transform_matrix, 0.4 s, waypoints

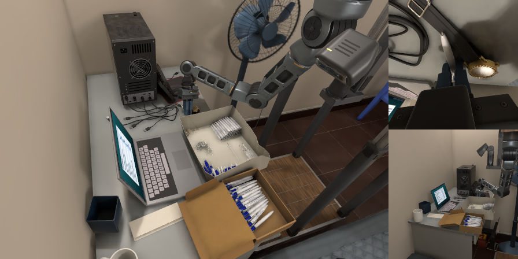R 624 -294 19, 11 48 -87, -97 -15 -21, 11. Camera 945 542 823, -28 -64 -72, -94 32 8
matrix: 0.234 -0.966 0.112 0.624 -0.865 -0.155 0.478 -0.294 -0.444 -0.209 -0.871 0.019; gripper: 0.011

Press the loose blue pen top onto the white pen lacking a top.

matrix: 0.233 -0.966 0.110 0.622 -0.861 -0.153 0.484 -0.284 -0.451 -0.207 -0.868 0.018; gripper: 0.008
